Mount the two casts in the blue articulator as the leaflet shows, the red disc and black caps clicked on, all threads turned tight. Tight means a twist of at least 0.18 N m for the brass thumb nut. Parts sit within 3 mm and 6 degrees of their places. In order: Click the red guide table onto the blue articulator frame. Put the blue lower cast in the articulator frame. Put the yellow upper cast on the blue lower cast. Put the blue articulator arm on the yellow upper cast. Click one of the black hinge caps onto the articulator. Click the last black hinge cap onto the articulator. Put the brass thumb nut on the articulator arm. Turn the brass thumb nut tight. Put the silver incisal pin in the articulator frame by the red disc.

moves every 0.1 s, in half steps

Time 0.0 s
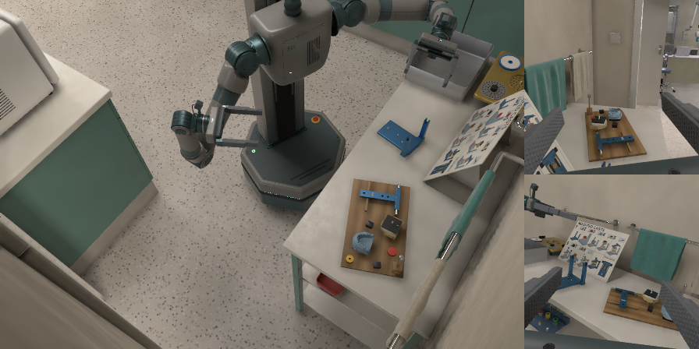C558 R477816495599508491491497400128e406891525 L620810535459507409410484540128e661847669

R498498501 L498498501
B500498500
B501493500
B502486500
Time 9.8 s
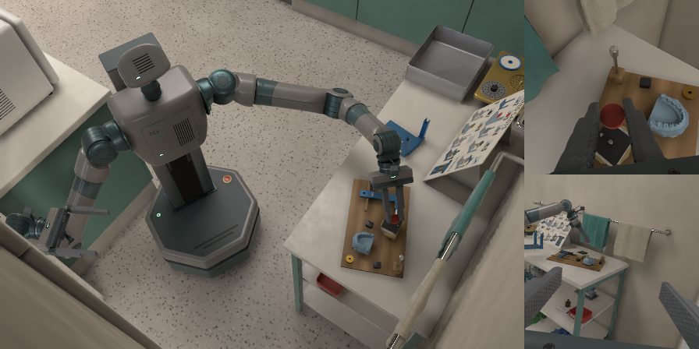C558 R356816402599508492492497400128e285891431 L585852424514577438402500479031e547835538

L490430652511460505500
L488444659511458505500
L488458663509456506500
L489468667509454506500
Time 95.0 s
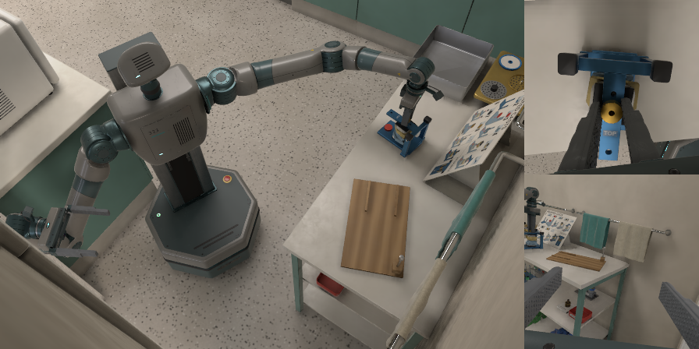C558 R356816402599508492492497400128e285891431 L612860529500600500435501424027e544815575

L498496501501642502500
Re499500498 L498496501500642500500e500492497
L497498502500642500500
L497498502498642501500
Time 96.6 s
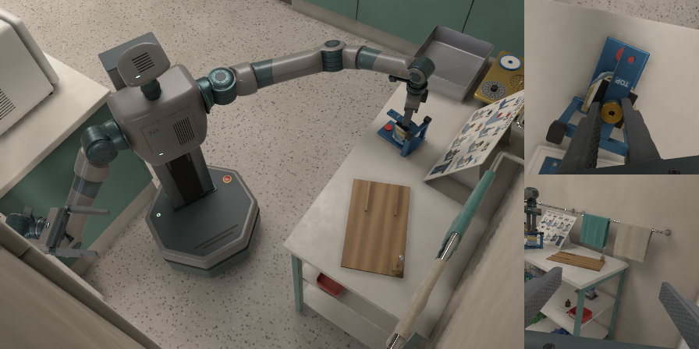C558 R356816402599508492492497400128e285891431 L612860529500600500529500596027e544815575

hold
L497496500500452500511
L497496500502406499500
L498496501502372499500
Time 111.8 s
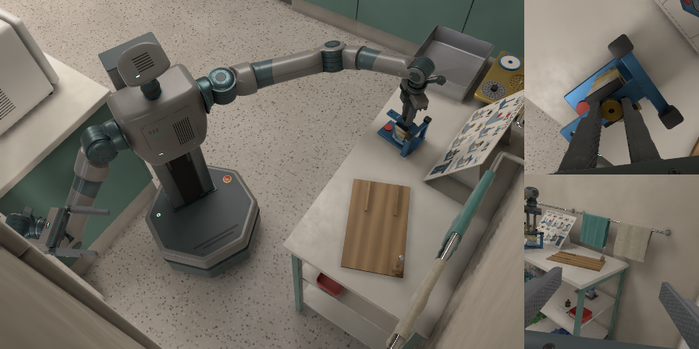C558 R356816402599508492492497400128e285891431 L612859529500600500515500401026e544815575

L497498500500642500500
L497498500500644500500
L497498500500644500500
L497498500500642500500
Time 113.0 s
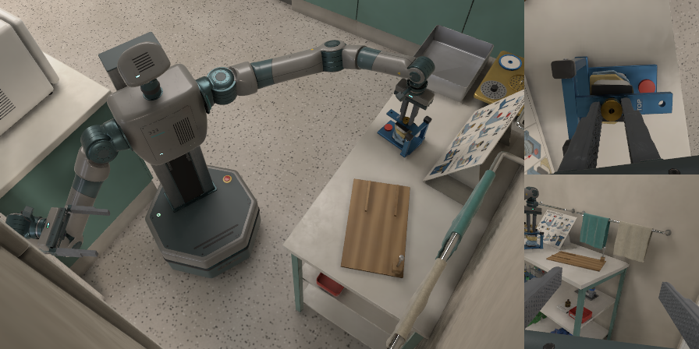C558 R356816402599508492492497400128e285891431 L612860529500600500432500573026e544815575

L497498500502644499500
L497498500502644499500
L497498500502642499500
L497498500500612500500
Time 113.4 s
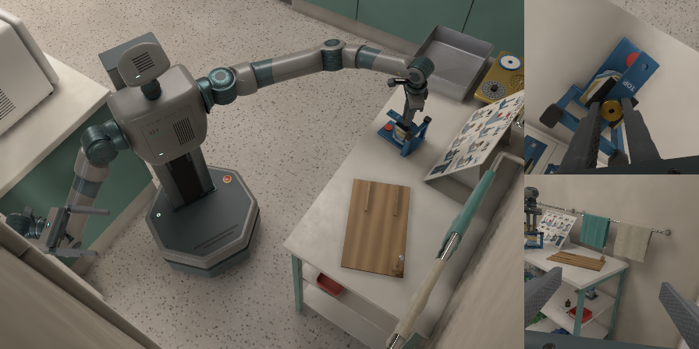C558 R356815402599508492492497400128e285891431 L612860529501600500509500600026e544814576

L496498501500568500500
hold
L498498501500496500500
hold
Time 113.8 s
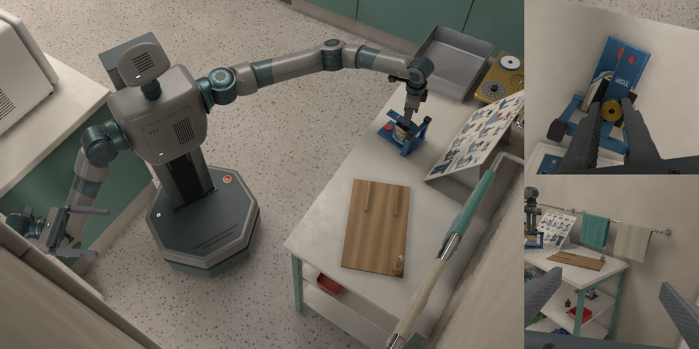C558 R356815402599508492492497400128e285891431 L612860529501600500526500597027e544814576

hold
hold
hold
L498496501500504500490
L498496501500512500500
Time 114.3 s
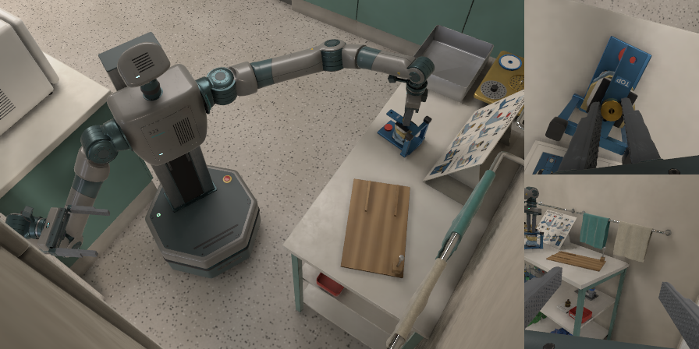C558 R356816402599508492492497400128e285891431 L612860529501600500524500597026e544814575

L498498501500520500500
L497498500500524500500
L497496500500524500500
L497496500500524500500
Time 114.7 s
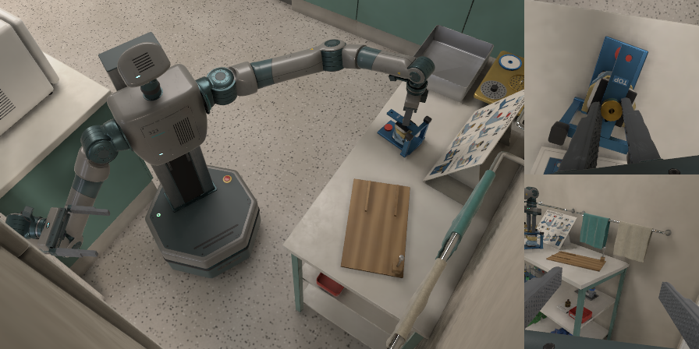C558 R356816402599508492492497400128e285891431 L612860529500600500535500594026e544814575

L497496500499524498500
L497496500499524498500
L497496500500518500500
hold
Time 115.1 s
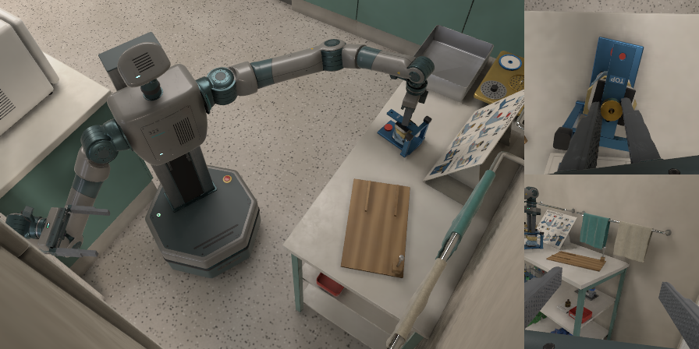C558 R356815402599508492492497400128e285891431 L612860529501600500545500589026e544814576

L497496500500506500500
hold
hold
L496496501500502500517
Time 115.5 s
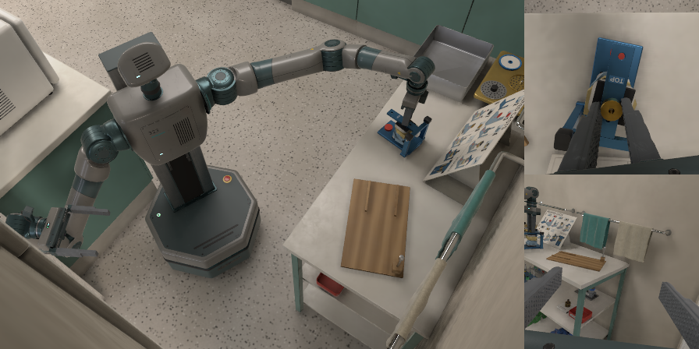C558 R356815402599508492492497400128e285891431 L612860529500600500547500588026e544814575

hold
hold
L498498501
hold
hold
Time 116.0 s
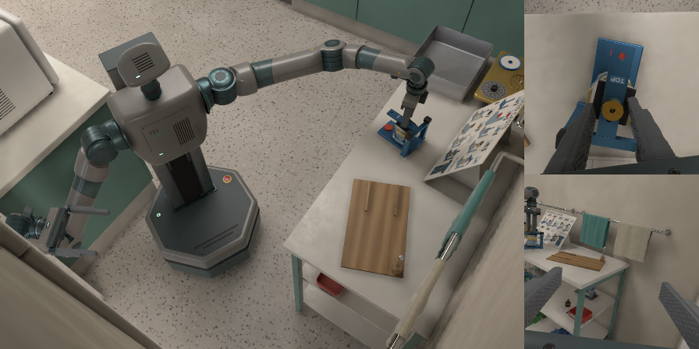C558 R356816402599508492492497400128e285891431 L612860528500600500547500588043e544814575

hold
L497484502
L494470499500498500500
L487462485501490502500
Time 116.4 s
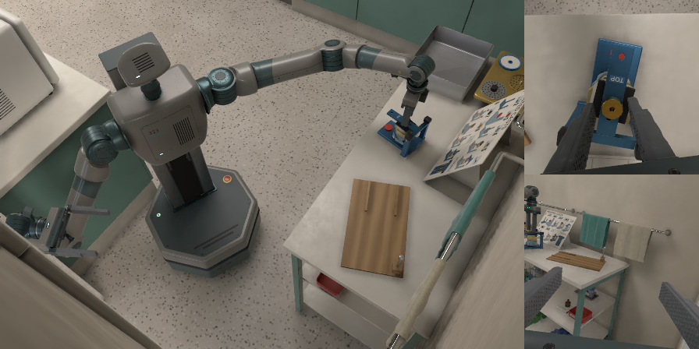C558 R356815402599508492492497400128e285891431 L612857528500600500547500588043e544814575

L475462464502478503500
L460468437503460508500
L447472415504442509500
L439476404504428512500
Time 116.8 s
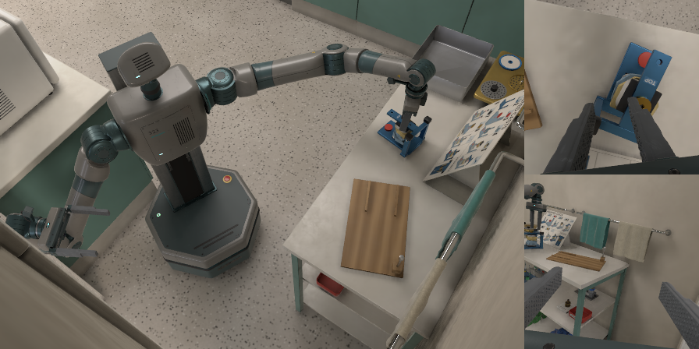C558 R356816402599508492492497400128e285891431 L605852517496600501523500597043e546813568

L435480399502418513500
Re498500501 L438482399499414513500e507490451
L440486402496412512504e507484461
L446486406495412511500
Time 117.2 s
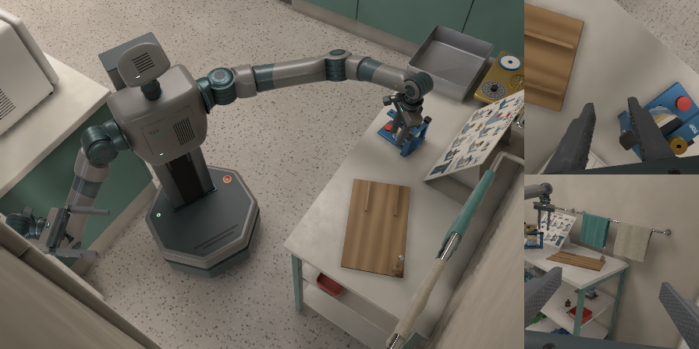C558 R356816402599508492492497400128e285891432 L595849500489599497473500596048e547812560

L446488406494412512507
L450490405492412513500
L452490404489410513500
L452488402485410513500
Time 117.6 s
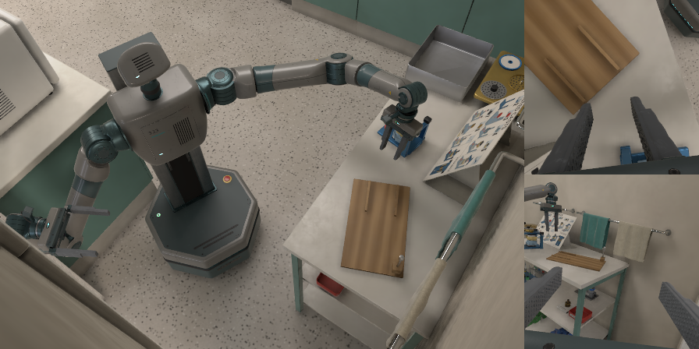C558 R356816402599508492492497400128e285891432 L587848483487598486428500569050e548812556

L452488402482412513500
L454488398476412512500
L456488394474412511500
L457486388469412508500
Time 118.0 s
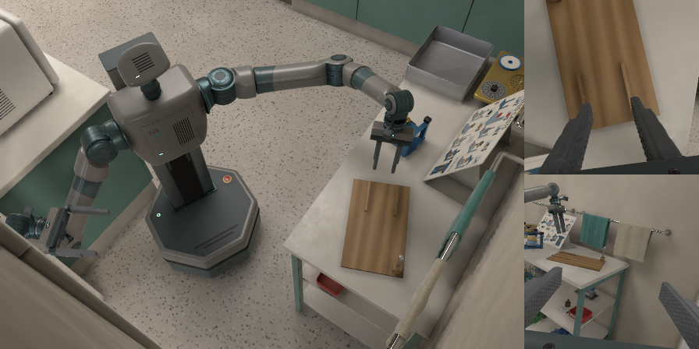C558 R356816402599508492492497400128e285891432 L580846465493595468403501523050e548814556

L460482381466412504500
L463480372464412501500
L468478361463412497500e504502458
L478474351467416492500e501502416
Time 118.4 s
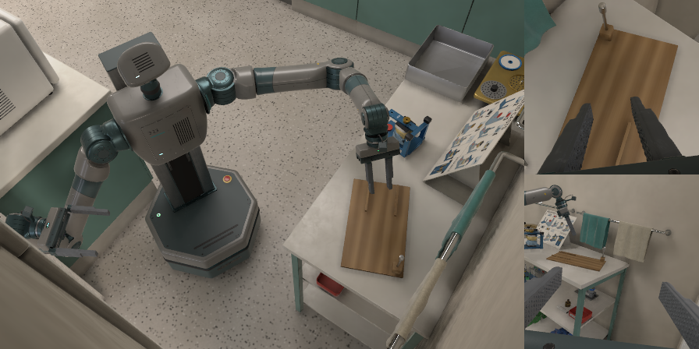C558 R356816402599508492492497400128e285891432 L575844443515587453404501471050e548816554

L490470345470422489500e500500382
L512468344477432489500
L534472351482444488500
L547484359487454489500
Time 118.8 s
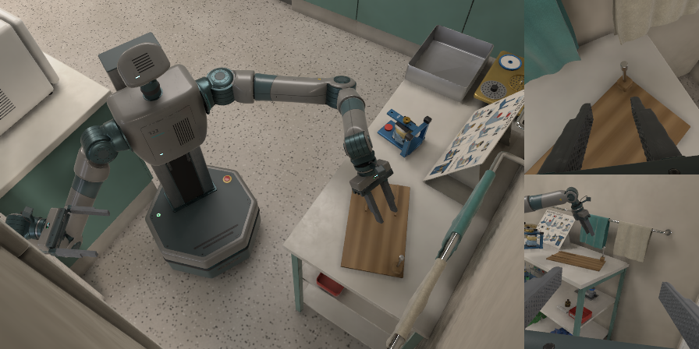C558 R356816402599508492492497400128e284891432 L577839416539579453423500437050e548816531

L551500368490464490500
L540520388493472493500
L531534412495480493500
L519540444497488495500
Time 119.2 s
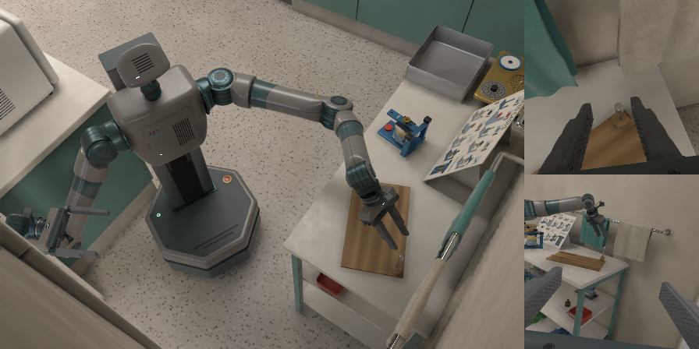C558 R356816402599508492492497400128e284891432 L584843397548576457434500425050e542816508

L512536469
L507524490498496497500
hold
L501502502
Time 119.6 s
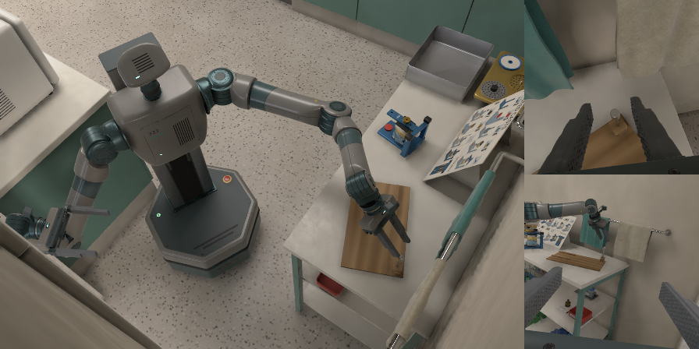C558 R356816402599508492492497400128e284891432 L585847394550575457435500424050e540818505

hold
hold
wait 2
L501498504
L502498506
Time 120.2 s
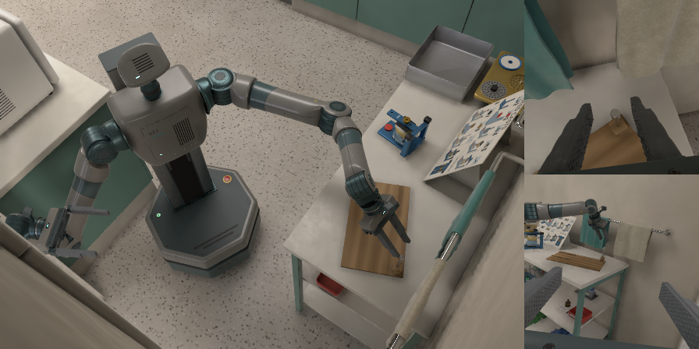C558 R356816402599508492492497400128e284891432 L585847394550575457435500424050e540818505

hold
hold
hold
L500518497502502499481
L504538492
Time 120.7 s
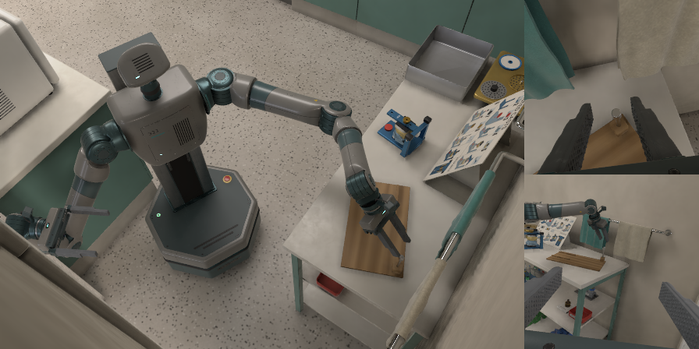C558 R356816402599508492492497400128e284891432 L586848394550575457435500424045e541819505

L509554489501502502500
L512558486
L514552488
L512542489
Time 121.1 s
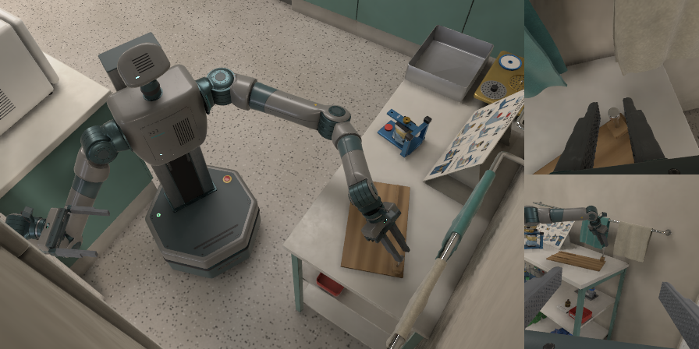C558 R356816402599508492492497400128e284891432 L587858392549576457435500424031e540823503

L508526494
hold
hold
hold
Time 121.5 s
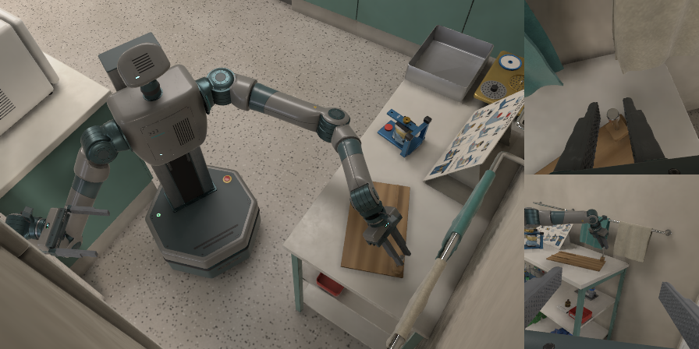C558 R356816402599508492492497400128e284891432 L589861391549576457435500424031e539825502

L500498503500500500469
hold
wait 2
L500496503
L500480503
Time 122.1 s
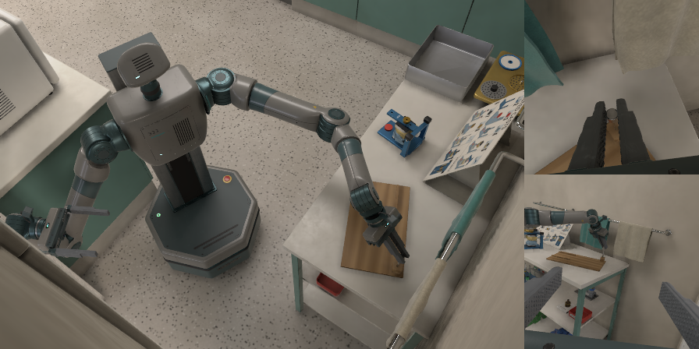C558 R356816402599508492492497400128e284891432 L589861391549576457435500424015e539825502

L500460503
L500426503
L501398504
L511370512500496500500
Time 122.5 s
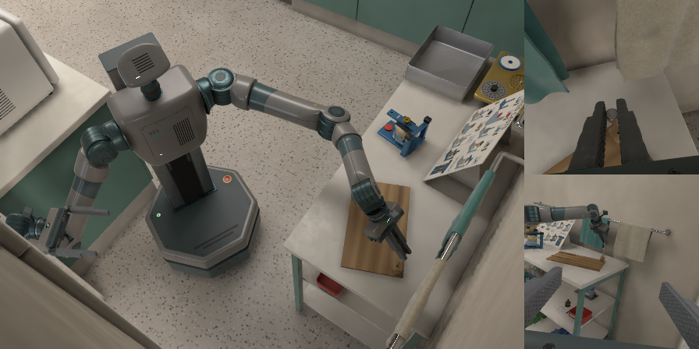C558 R356816402599508492492497400128e284891432 L589851391549576457435500424015e539820501

L523356523500494500500
L539354541500492500500
L552362559500490500500
L564376582501488502500
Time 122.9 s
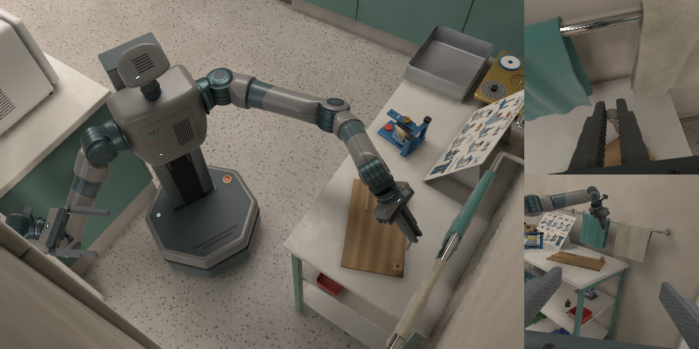C558 R356816402599508492492497400128e284891432 L594827397551576460438500422015e538807500

L571392599501488502500
L571410617502486503500
L570426629502486503500
L566440642502484503500
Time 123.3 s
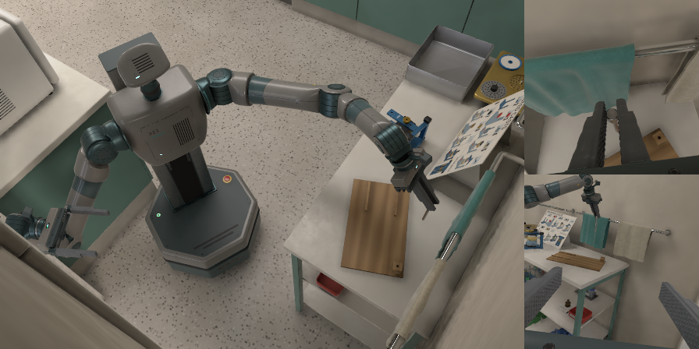C558 R356816402599508492492497400128e284891432 L606811415552577464444500417015e540798508

L561452651502484503500
L554464655502482503500
L546474658502482503500
L538482660502482503500
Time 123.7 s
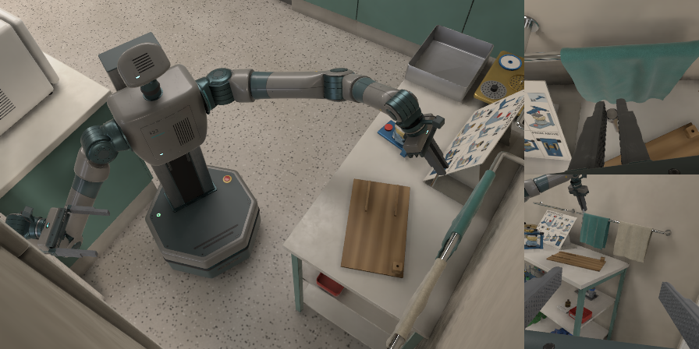C558 R356816402599508492492497400128e284891432 L616804441554579470453500412015e545796524

L530488663501484502500
L522498666500484500500
L515504666500484497500e510520628
L505512666500482497500
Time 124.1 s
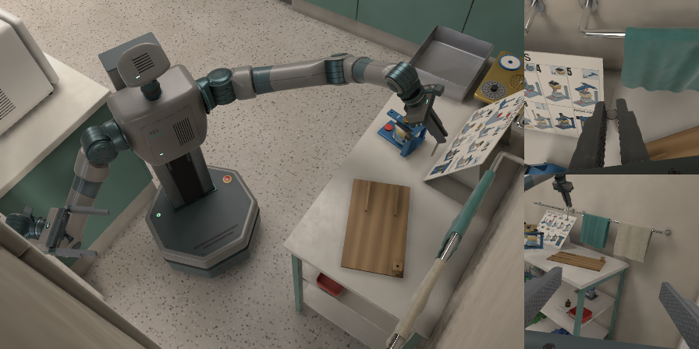C558 R356816402599508492492497400128e284891432 L621803469557579476461500408015e547799546

L495516666500482497500
L484526664499484498500
L476532659498486497500
L466538656498486497500
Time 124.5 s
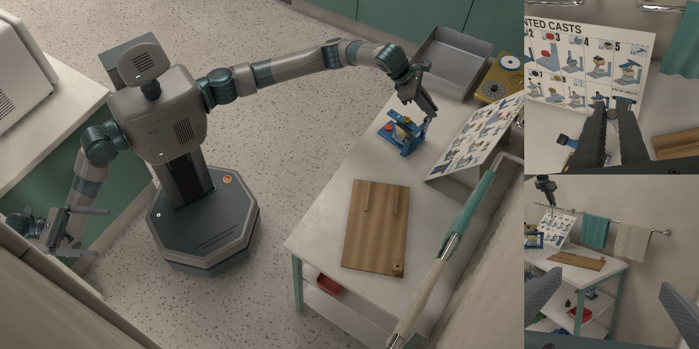C558 R356816402599508492492497400128e285891432 L619807497561577481471500404015e545805571

L458542652499486498500
L451548648499488498500
L447556643500490500500
L446562631500492500500e430528633
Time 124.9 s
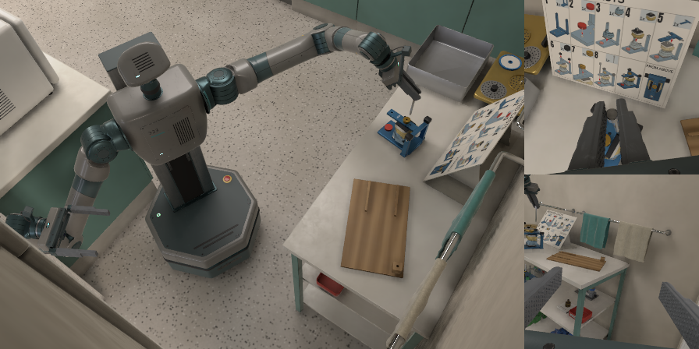C558 R356816402599508492492497400128e285891432 L611816523564575485478500402015e535811597

L449564615500492500500
L458562586
L470556558501496502500
L482548530
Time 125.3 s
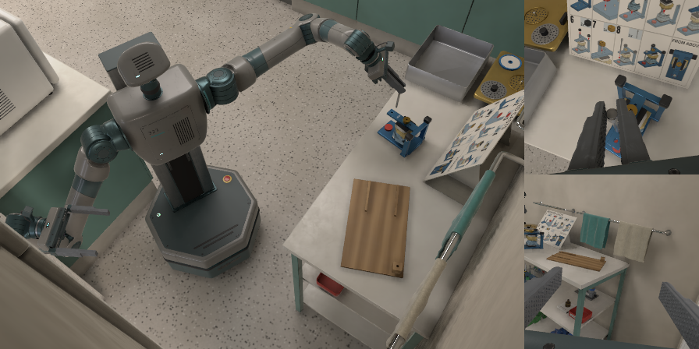C558 R356815402599508492492497400128e284891431 L604827539565575488482500402015e524814614

L490538514
L495524503
hold
hold
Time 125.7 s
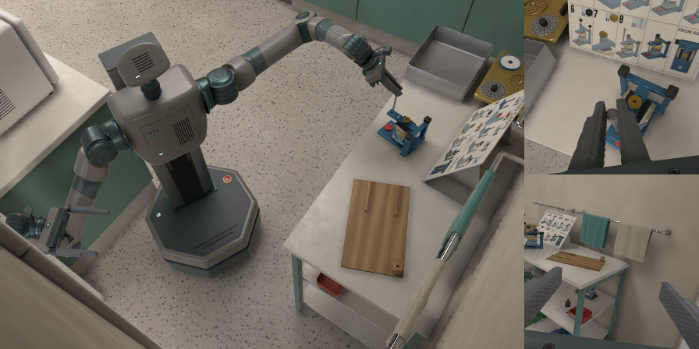C558 R356816402599508492492497400128e284891431 L603832541565575488482500402015e521815617

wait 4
L497496500
hold
hold
hold
L496502501
L496508501498502501500
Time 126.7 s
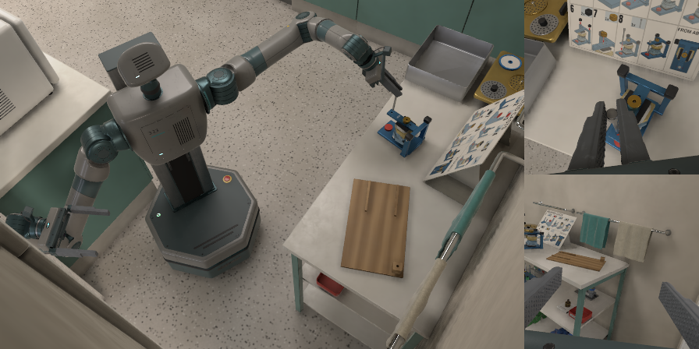C558 R356816402599508492492497400128e284891431 L603833541565575488482500402015e522815617

L497512500
L498512501
L498510501
L498508501
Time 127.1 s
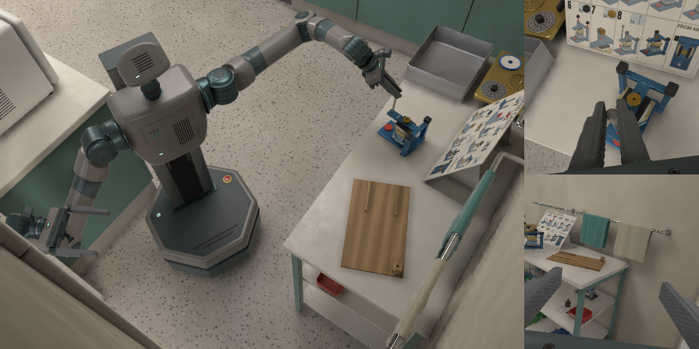C558 R356816402599508492492497400128e284891431 L603835541564576487481499402015e521815618

L497508500
L497508500
hold
hold
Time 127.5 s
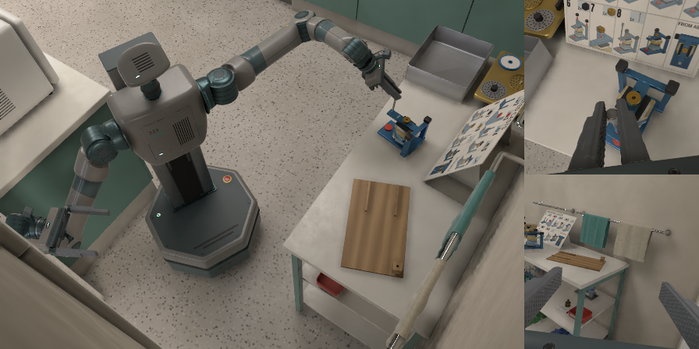C558 R356816402599508492492497400128e285891431 L603837540564576487481500402015e520815618

hold
L498506501
L498516501
L498528501
Re500498500 L498538501e493508507
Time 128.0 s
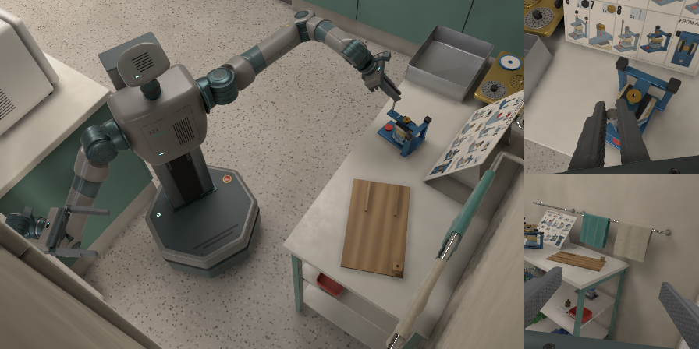C558 R356816402599508492492497400128e285891431 L603839541564576488481500402015e520815619

L498548501
L498556501
L498556501
L497554500
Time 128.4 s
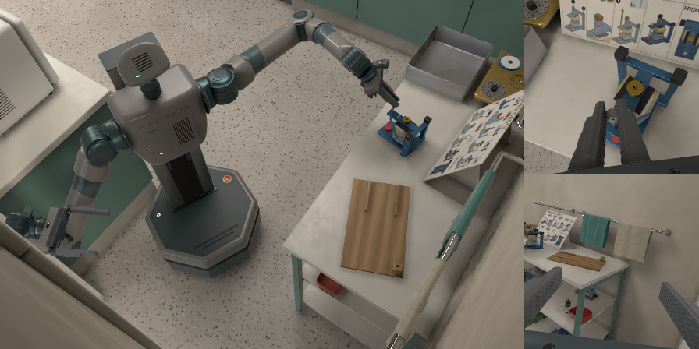C558 R356816402599508492492497400128e285891432 L603849541564576487481499402015e518816620

L497548500
L498538501
L498526501
L498518501
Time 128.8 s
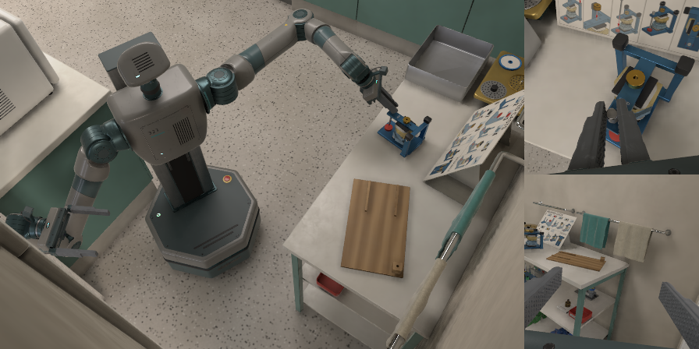C558 R356816402599508492492497400128e285891432 L603856540564576487481499402014e517816621

L498512501
L498508501
hold
hold
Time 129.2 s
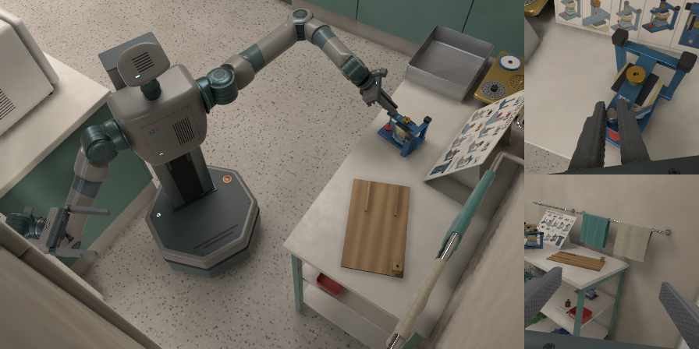C558 R356816402599508492492497400128e285891432 L603858540564576487481499402014e517816622

hold
L498498501500500500517
hold
hold
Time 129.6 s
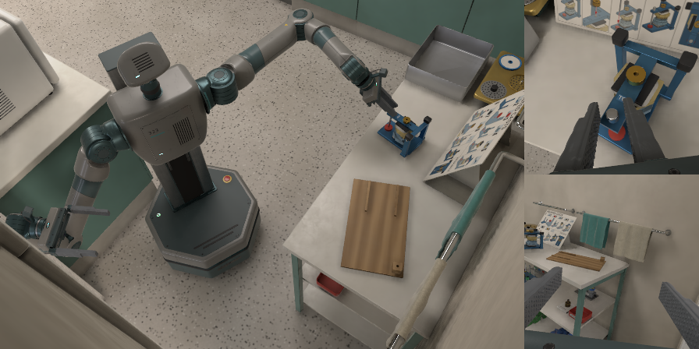C558 R356816402599508492492497400128e285891432 L603858540564576487481499402031e517816622

hold
L498494501
L498478501
L498456501e505506494
L497422500e512504489
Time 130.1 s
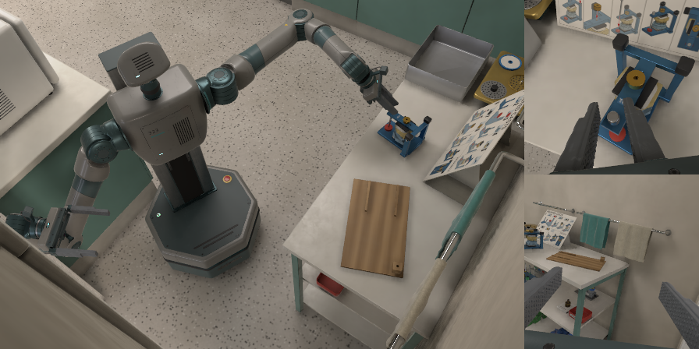C558 R356816402599508492492497400128e285891432 L603854541564576487481499402031e517816621

L494394502e517502483
L484378502
L472380502500500500516
L458406503
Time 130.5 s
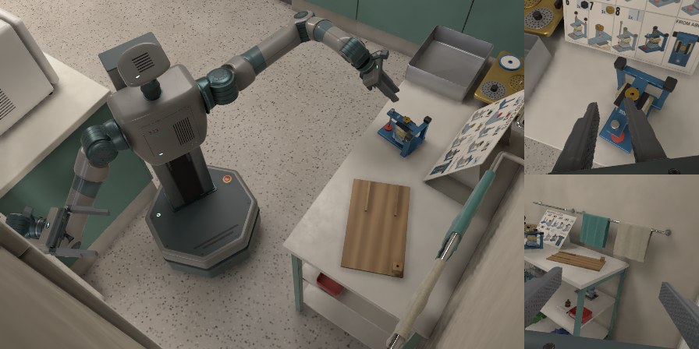C558 R356816402599508492492497400128e284891431 L600834541564576487481499402047e520816619

L448436503502500499540
L441472503502500499527
L439498504500500500517
L451516503
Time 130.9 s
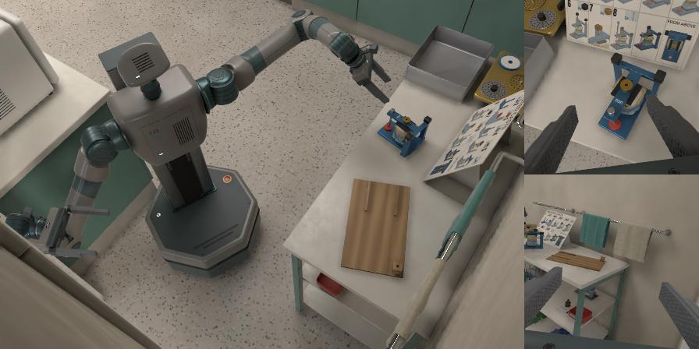C558 R356816402599508492492497400128e284891431 L591830541564576487481500402091e519815620

Re500498500 L468526503e488510514
L484520502
hold
hold
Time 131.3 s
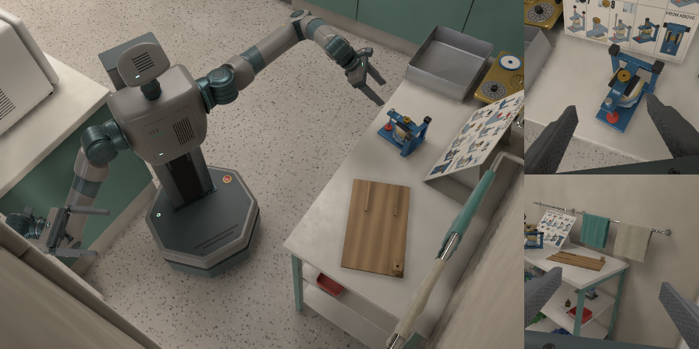C558 R356816402599508492492497400128e284891431 L588833541564576487481499402091e517816622

hold
hold
hold
hold
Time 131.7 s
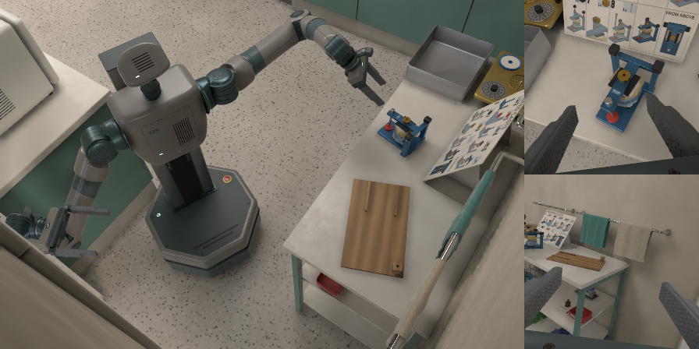C558 R356816402599508492492497400128e284891431 L588833541564576487481499402091e517817622

hold
hold
hold
hold
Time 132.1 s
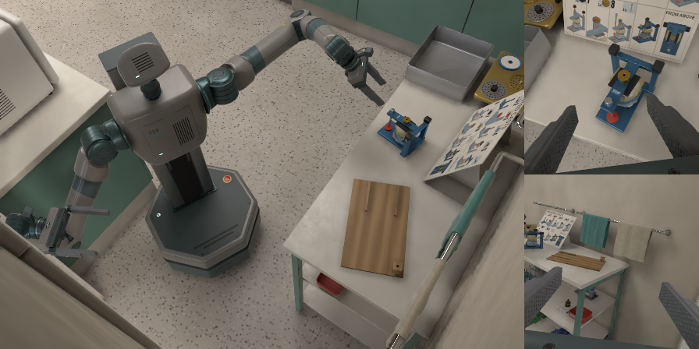C558 R356816402599508492492497400128e284891431 L588833541564576487481499402091e517817622

done
